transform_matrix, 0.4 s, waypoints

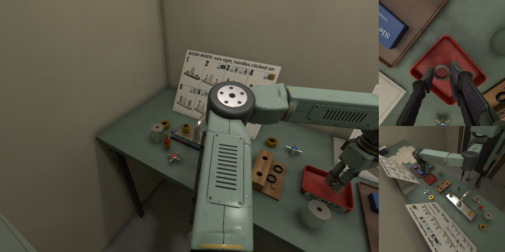R 717 -181 58, 0 0 -100, -71 70 0, 30. Base. Head 31 40. Camera 229 44 523, 66 40 -64, 52 -86 0
matrix: -0.704 -0.710 0.000 0.717 -0.710 0.704 -0.001 -0.181 0.001 0.000 -1.000 0.058; gripper: 0.030
base: 0.000 0.000 0.000
head: 0.544 0.691

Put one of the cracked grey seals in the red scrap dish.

matrix: -0.705 -0.709 0.001 0.716 -0.709 0.705 -0.001 -0.182 0.000 -0.002 -1.000 0.027; gripper: 0.045
